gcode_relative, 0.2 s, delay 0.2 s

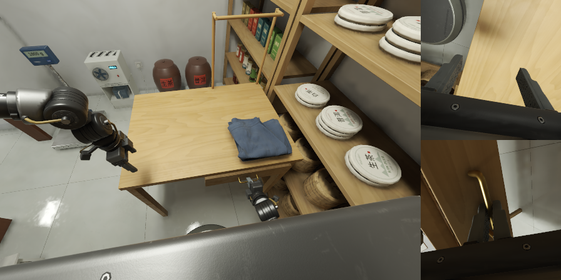R 387 -256 714, 84 -1 -55, -55 -1 -84, 8. L 456 249 960, 3 -14 -99, 99 17 0, 81. Base. Head -9 54. Camera 121 -11 1503, 58 -9 -81, -15 -99 0

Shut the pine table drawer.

T1 G91 G1 X1.8 Y-0.1 Z0.0 A0.0 B0.0 C0.0 S0.0
